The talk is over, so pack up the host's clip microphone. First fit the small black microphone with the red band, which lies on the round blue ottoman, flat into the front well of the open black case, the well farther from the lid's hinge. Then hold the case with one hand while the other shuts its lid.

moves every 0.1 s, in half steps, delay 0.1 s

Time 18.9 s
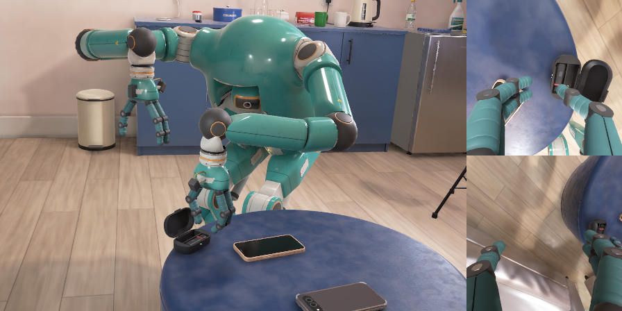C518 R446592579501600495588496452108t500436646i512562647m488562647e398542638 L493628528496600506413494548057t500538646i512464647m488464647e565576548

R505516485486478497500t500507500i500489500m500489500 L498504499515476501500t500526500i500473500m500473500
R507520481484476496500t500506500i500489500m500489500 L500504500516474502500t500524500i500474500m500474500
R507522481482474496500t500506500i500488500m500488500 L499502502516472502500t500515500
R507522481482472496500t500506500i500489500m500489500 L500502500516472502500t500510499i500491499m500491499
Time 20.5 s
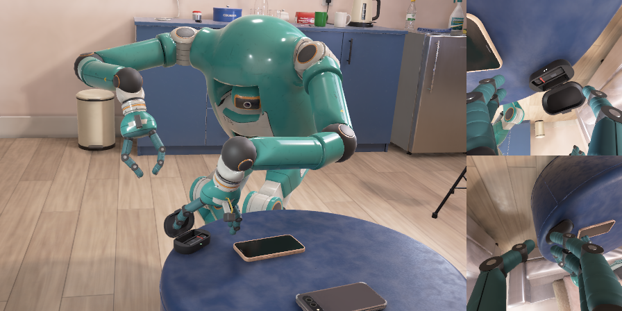C518 R453610561532585458592483535020t500479646i512516647m488516647e394562648 L492631529470587540409487461118t500569646i512433646m488433647e567584552

R507524481482474498500t500503499i500498499m500498499e501518504 L499504502516472502500
R507524479482474498500t500510497i500494498m500494498 L501504503516472502500
R506522479482472496500t500514495i500491496m500491496 L499504502516470502500
R506522479482472496500t500499502i500504502m500504502 L500504500516470502500
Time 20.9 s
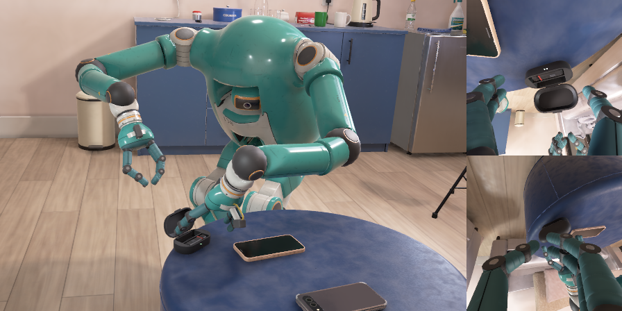C518 R455615556545577455581487557000t500492641i512507643m488507643e395567649 L492632529459581542422493438118t500569646i512433646m488433647e571587554

R506524479482474498500t500494504i500507503m500507503 L499504502518472502500
R507524479482474498500 L501504503518472502500
R509524480482472496500 L499504502516472504500
R511528483482474496500 L501506503515472501500
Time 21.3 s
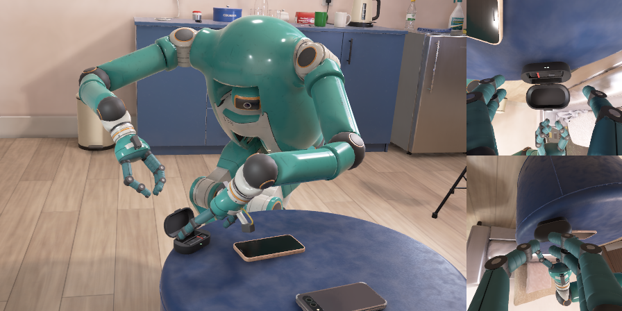C518 R457620552555571455569493572013t500484646i512515647m488515647e398573648 L492633530449575542435499424118t500569646i512433646m488433647e574590556

R512532485484478496500 L499504502515476501500
R511530487488482498500 L500502500512480502500
R512526491492486499500 L502502501508484501500
R509518493492490499500 L499502502506490502500
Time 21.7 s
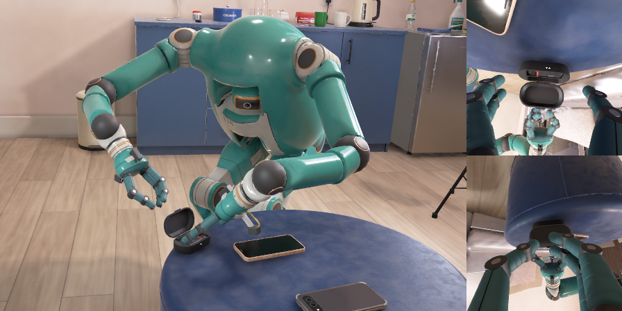C518 R460626549563565457557499582014t500484646i512515647m488515647e403580646 L491633530442571540449506414118t500569646i512433646m488433647e578592559

R505510498 L499502502504496501500
hold
hold
hold
R503506497 L492512505t500497501i500502501m500502501
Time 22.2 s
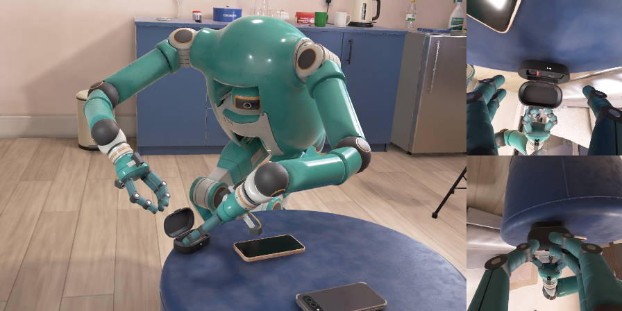C518 R460627548563564457556500583014t500484646i512515647m488515647e404582646 L491634530441570540450507414118t500569646i512433646m488433647e578593559

R508512495 L483526513498500499500t500493501i500505501m500505501
R511516493 L477534517t500498500i500502500m500501500
R513514494 L476534519t500495501i500504501m500504501
R510512495 L477528515t500502499i500498499m500499499
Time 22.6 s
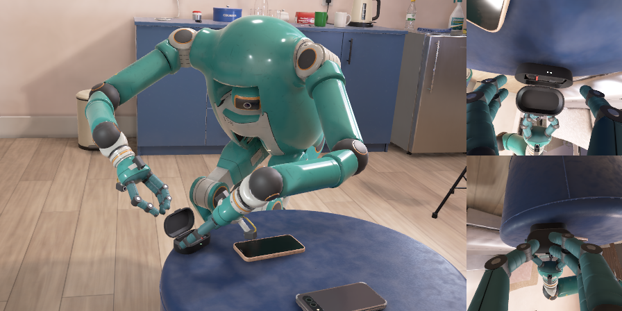C518 R462629547563564457556500583014t500484646i512515647m488515647e406583644 L488639533441571540450507414111t500564646i512437647m488436647e576596561

R508510496 L483520511
R505506498 L492512505
Li500499500
hold
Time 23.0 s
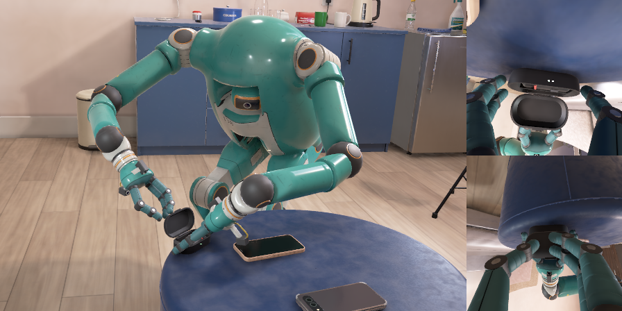C518 R464631547563564457556500583014t500484646i512515647m488515647e407584644 L485643535441571539450507414113t500566645i512435646m488435647e574597561

R500500500
Lt500494500i500508500m500499501
Lt500491501i500509501m500498501
Lt500491501i500509501m500498501
Lt500492500i500508500m500496500
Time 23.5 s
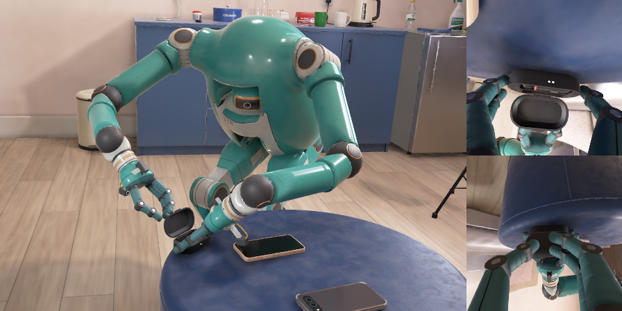C518 R464631547563564457556500583014t500484646i512515647m488515647e407584644 L485643535441571539450506414104t500558646i512443647m488433647e574597561

Lt500493500i500507500m500495500
Lt500493500i500508500m500494499
Lt500491500i500511500m500494499
Lt500489500i500513500
Lt500488500i500516501
Li500518501
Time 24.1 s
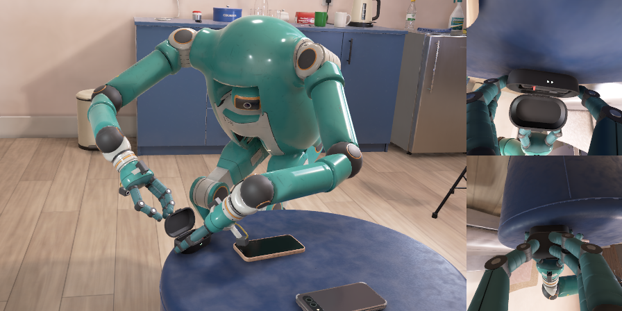C518 R464631547563564457556500583014t500484646i512515647m488515647e407584644 L485643535441571539450507414105t500555645i512443646m488423646e574597561

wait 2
R511498493501500503500
R522494487e509488480
R528486482e513486477
R531480479e515488476
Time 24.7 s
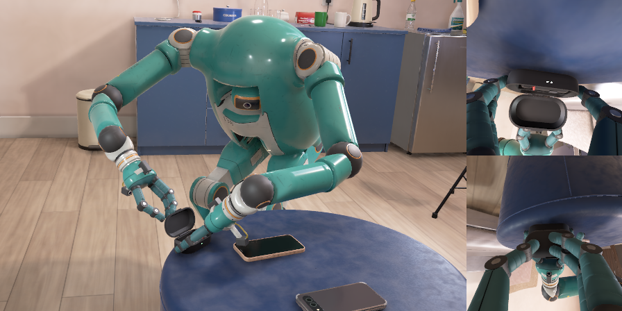C518 R467630544563565457556500583014t500484646i512515647m488515647e409582640 L485643535441571539450507414105t500555645i512443646m488423646e574597562

R536480477e518490473
R537484475e523492472
R539492474e528494470
R539500474
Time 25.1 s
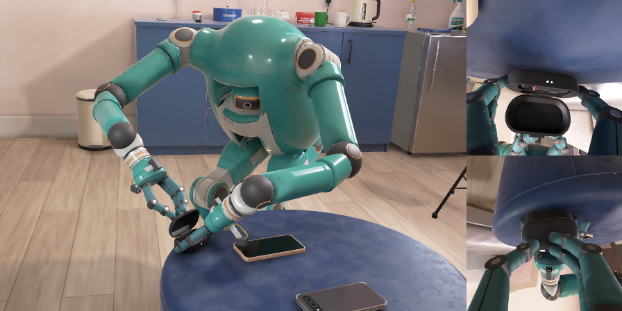C518 R474626540563565457556500583014t500484646i512515647m488515647e414580634 L485643535441571539450507414105t500555645i512443646m488423646e574597562

R537508475
R532514477
R523518483
R517516489
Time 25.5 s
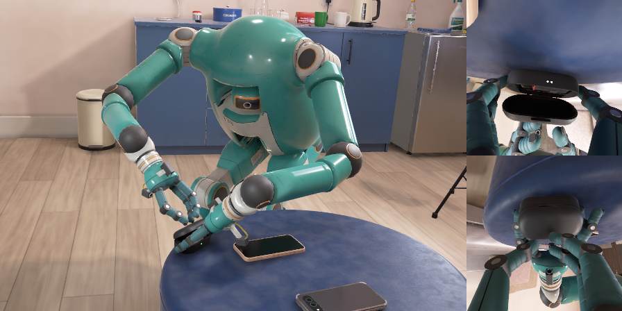C518 R482629534563565457556500583014t500484646i512515647m488515647e421581629 L485643535441571539450507414105t500555645i512443646m488423646e574597562

R512514491
R508512495
R505508498
R503502499
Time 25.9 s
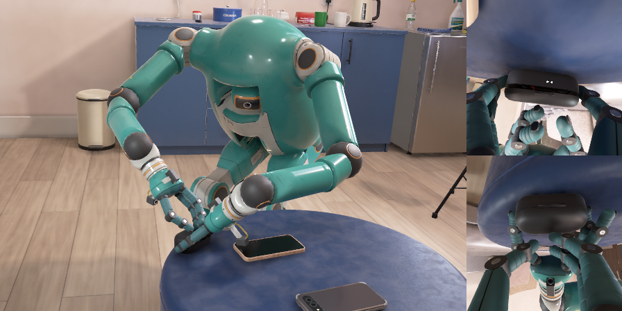C518 R484631533563565457556500583014t500484646i512515647m488515647e424582628 L485643535441571539450507414105t500555645i512443646m488423646e574597562

hold
hold
R497488501t500496500i500504500m500504500 Lt500492501i500505501
R494476504t500488500i500512500m500512500 Lt500497500i500502500
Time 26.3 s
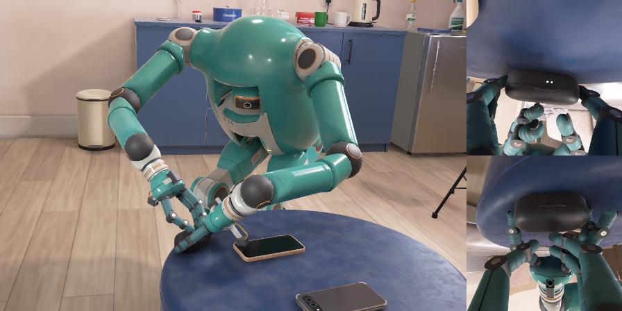C518 R484631533563565457556500583016t500483646i512516647m488516647e423582628 L485643535441571539450507414105t500555645i512442646m488423646e574597562

R489466507t500483500i500517500m500517500 Lt500501500i500499500
R487458508 L501498498t500503500i500499500
R481452512e467474509 L508488495t500504500i500498500
R475448516e461472514 L519476488t500505500i500497500
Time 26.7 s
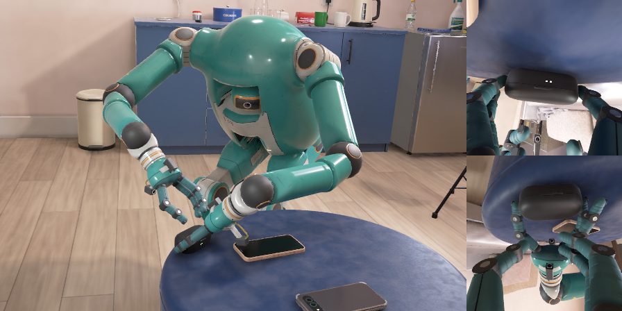C518 R481622535563565457557500582048t500467646i512532647m488532647e418578629 L485642535441571539450506414109t500558646i512440646m488423646e574597561

R471448521e462474518 L528466480t500514501i500486500m500501500
R471448521e463474519 L533458478t500512501m500502500
R474454518 L533442478i500492500
R477462515 L533434480t500505499m500501500e519476488
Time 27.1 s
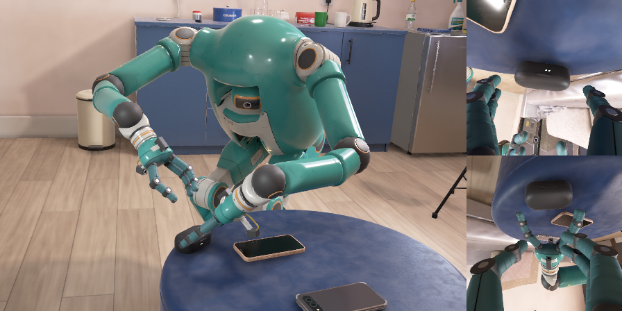C518 R475611539562565457557500582049t500466646i512533647m488533647e410572633 L492632530441571539450506414126t500571646i512426646m488425646e579592559

R481468512 L525432484t500504499
R486476510 L519440490
R492486505 L514450490
L509462493
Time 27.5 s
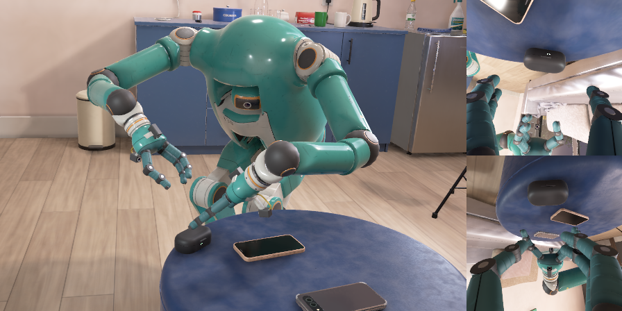C518 R472606541563565457557500582049t500466646i512533647m488533647e406570635 L497618527441571539450506414126t500575645i512426646m488426646e582587557

L506480496
hold
hold
hold
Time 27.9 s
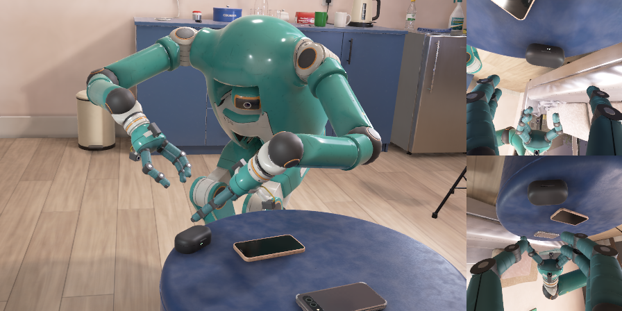C518 R472606541563565457556500583049t500466646i512533647m488533647e406570635 L497617527441571539450507414126t500575645i512426646m488426646e583586556

hold
hold
hold
hold
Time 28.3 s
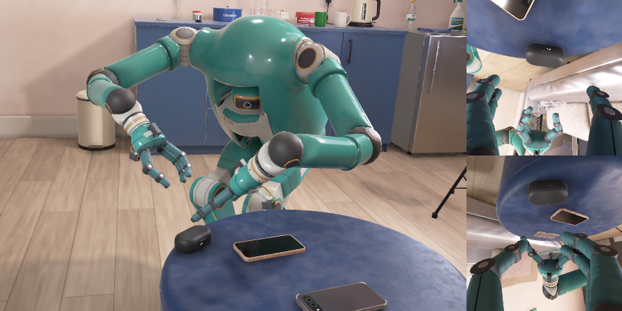C518 R472606541563565457556500583049t500466646i512533647m488533647e406570635 L497617527441571539450507414126t500575645i512426646m488426646e583586556

hold
hold
hold
hold
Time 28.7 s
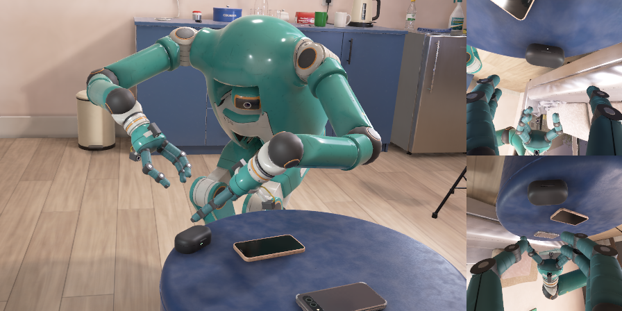C518 R472606541563565457556500583049t500466646i512533647m488533647e406570635 L497617527441571539450507414126t500575645i512426646m488426646e583586556

done
